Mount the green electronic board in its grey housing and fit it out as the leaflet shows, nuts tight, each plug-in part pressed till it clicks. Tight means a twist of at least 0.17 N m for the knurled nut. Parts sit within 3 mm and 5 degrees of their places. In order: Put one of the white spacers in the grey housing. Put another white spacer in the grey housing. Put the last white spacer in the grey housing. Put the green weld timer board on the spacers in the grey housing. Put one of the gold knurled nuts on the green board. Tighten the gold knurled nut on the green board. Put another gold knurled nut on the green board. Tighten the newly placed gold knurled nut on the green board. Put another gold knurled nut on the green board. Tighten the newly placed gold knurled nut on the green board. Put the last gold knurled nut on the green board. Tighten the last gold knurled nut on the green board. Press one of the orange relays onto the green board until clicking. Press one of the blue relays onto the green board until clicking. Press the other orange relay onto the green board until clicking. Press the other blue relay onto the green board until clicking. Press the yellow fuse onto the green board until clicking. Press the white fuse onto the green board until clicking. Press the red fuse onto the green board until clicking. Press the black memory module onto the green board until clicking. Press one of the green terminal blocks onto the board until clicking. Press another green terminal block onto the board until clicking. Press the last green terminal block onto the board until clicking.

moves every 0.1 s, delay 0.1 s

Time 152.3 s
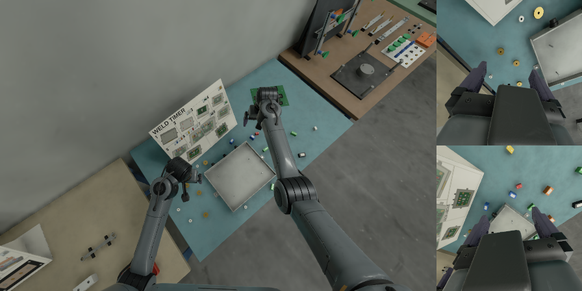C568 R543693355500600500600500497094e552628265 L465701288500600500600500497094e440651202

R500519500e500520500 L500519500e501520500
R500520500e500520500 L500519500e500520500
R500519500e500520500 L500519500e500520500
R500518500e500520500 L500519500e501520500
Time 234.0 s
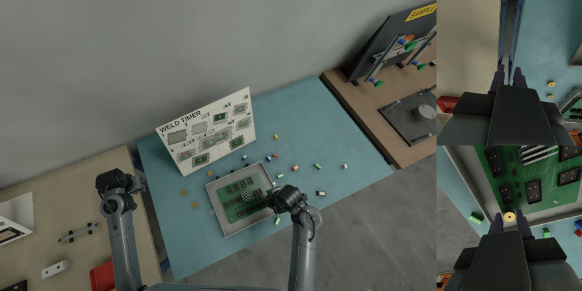C568 R560707265500600500464499593031e551647182 L415697277500600500594500534022e444648191

R500500500500499500500
R500500500
R500500500500501500482
hold
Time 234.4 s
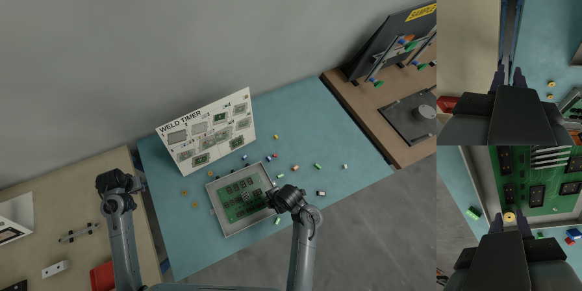C568 R560707265500600500456500590031e550647183 L415697277500600500594500534022e444648191

R500500500500500500500
hold
hold
hold
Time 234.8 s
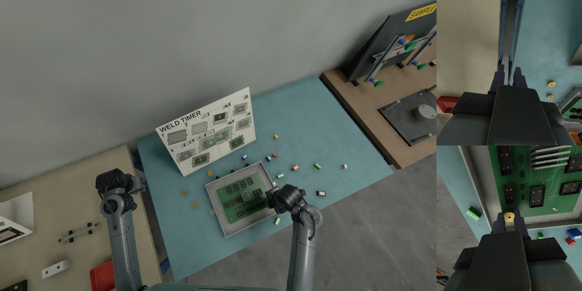C568 R560707265500600500456500590022e550647183 L415697277500600500594500534022e444648191

R500500500500504500500
R500500500500522500500
R500500500500541500500
R500500500500549500500
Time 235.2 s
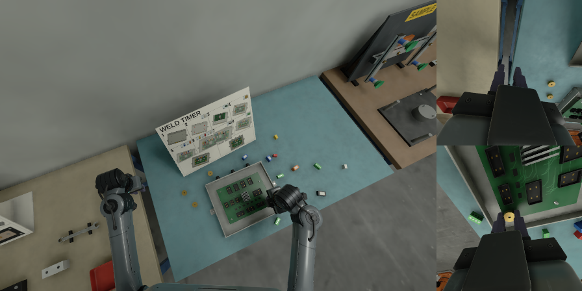C568 R560707265500600500478500598022e551647182 L415697277500600500594500534022e444648191

R500500500500551500500
R500500500500551500500
R500500500500551500500
R500500500500551500500
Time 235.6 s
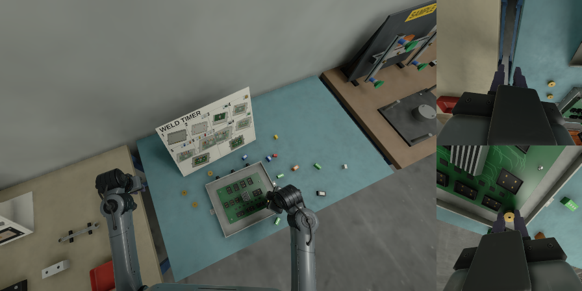C568 R560707265500600500554500584022e555646178 L415697277500600500594500534022e444648191

R500500500500551500500
R500500500500551500500
R500500500500551500500
R500500500500550500500
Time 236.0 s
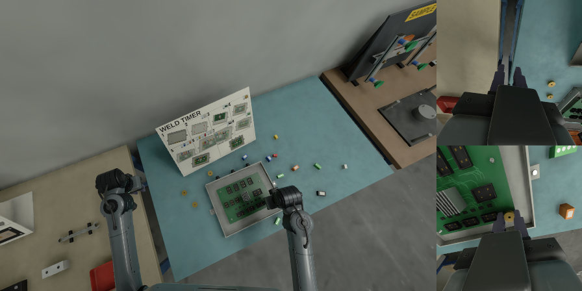C568 R560707265500600500598500521022e559645175 L415697277500600500594500534022e444648191

R500500500500550500500
R500500500500551500500
R500500500500551500500
R500500500500551500500
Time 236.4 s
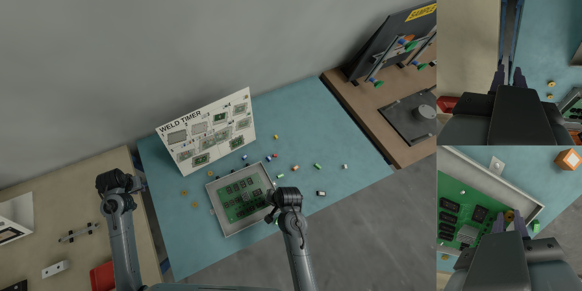C568 R560707265500600500584500446022e563645174 L415697277500600500594500534022e444648191

R500500500500551500500
R500500500500551500500
R500500500500550500500
R500500500500550500500
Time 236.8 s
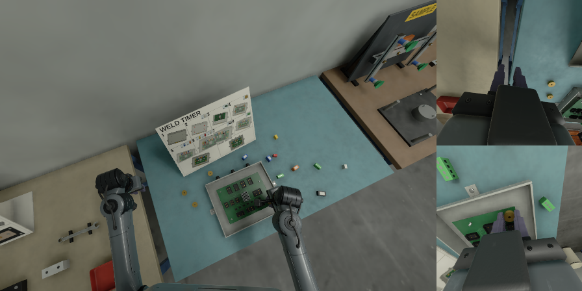C568 R560707265500600500522500402022e566645176 L415697277500600500594500534022e444648191

R499500500500551500500
R499500500500551500500
R500500500500551500500e505501506
R500500500500550500500
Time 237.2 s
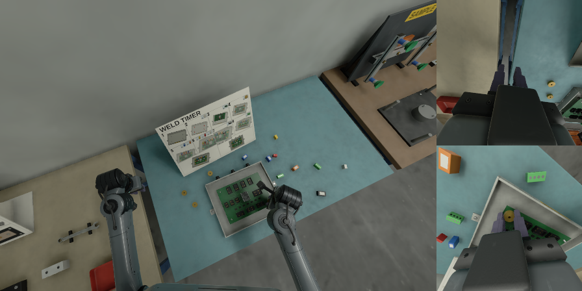C568 R560707265500600500446500416022e570646179 L415697277500600500594500534022e444648191

R500500500500550500500
R500500500500551500500
R500500500500551500500
R500500500500551500500
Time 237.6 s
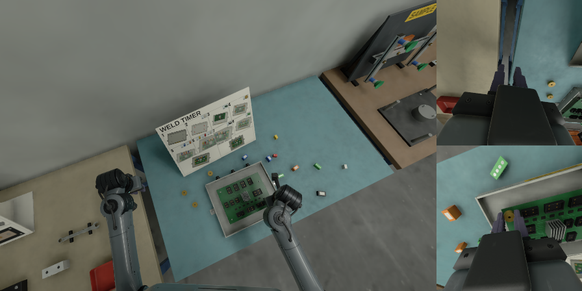C568 R560708265500600500402500478022e573647183 L415697277500600500594500534022e444648191

R500500500500547500515
R500500500500529500509
hold
R500500500500501500500
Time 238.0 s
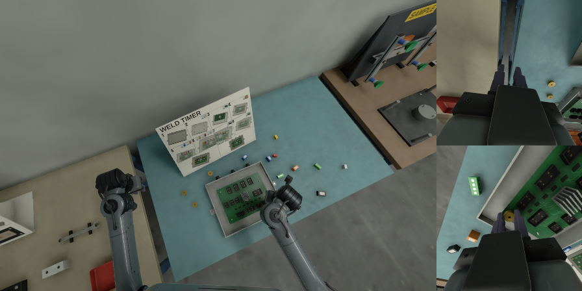C568 R560708265500600500406500533022e576647187 L415697277500600500594500534022e444648191

hold
hold
R500500500500496500500
R500499500500478500500
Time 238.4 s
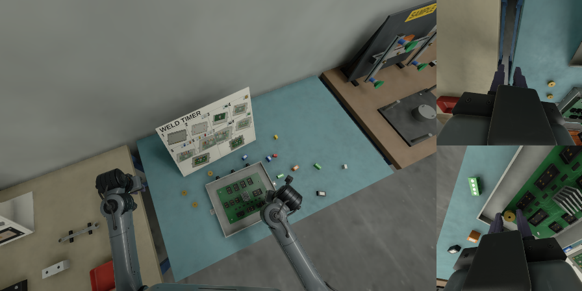C568 R560708265500600500405500532031e576647187 L415697277500600500594500534022e444648191

R500498500500459500500
R500499500500451500500
R499500500500449500500
R500500500500449500500
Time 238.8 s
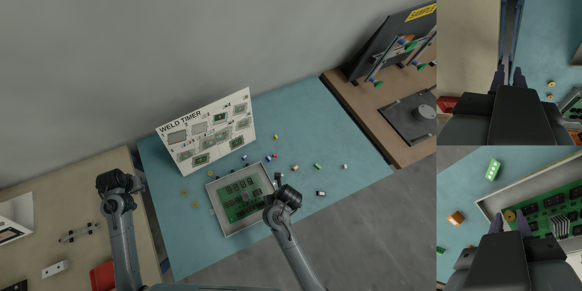C568 R560707265500600500404500472031e575647184 L415697277500600500594500534022e444648191

R500500500500449500500
R500500500500449501500
R500500500500449501500
R500500500501450500500
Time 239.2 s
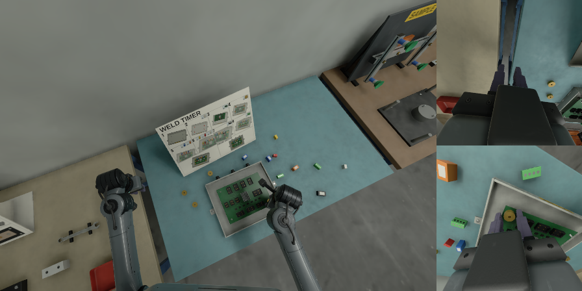C568 R560707265500600499453499412031e571646180 L415697277500600500594500534022e444648191

R500500500501450500500
R500500500500449500500
R500500500500449500500
R500499500500449500500
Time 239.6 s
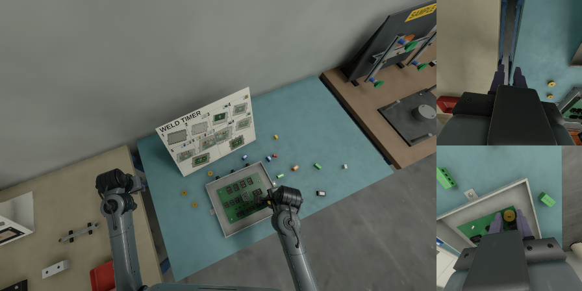C568 R560707265500600500529500404031e567645176 L415697277500600500594500534022e444648191

R500499500500450500500
R500500500500450500500
R500500500500449500500
R500500500500449500500
